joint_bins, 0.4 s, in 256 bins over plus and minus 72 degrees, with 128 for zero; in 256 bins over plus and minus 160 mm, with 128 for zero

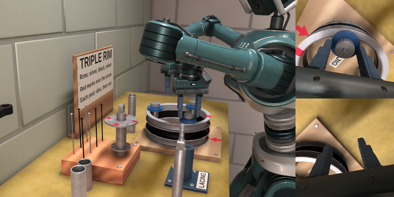R joints 114 48 -111 121 -78 79 95, 378 -175 143, 0 0 -100, -42 -91 0, 49. L joints 106 31 -100 135 -80 81 -142, 270 82 133, -2 2 -100, 90 43 -1, 48. Torso joints 448. Base. Camera 176 1013 456, 24 -93 -29, -96 -26 4

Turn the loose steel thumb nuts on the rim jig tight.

128 128 128 128 128 128 128 113 130 128 126 128 128 126 158 111 129 128 128 128
